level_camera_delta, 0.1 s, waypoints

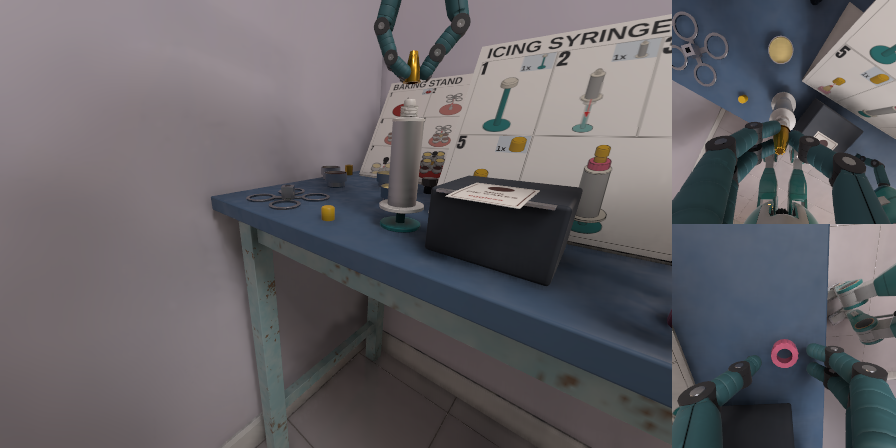R 255 98 152, 0 100 -1, -70 -1 -72, 49, tips 0 -33 146, 12 32 147, -12 33 147. L 97 -71 375, -2 100 -1, 97 1 -24, 8, tips 0 12 145, 12 -12 146, -12 -13 146. Base. Camera 134, 0 33 94, 100 0 0

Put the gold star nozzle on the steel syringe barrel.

R500518500500500500484t500509500i500492500m500491500 L500512500499500500492t500488494i500508496m500511496 B500500500
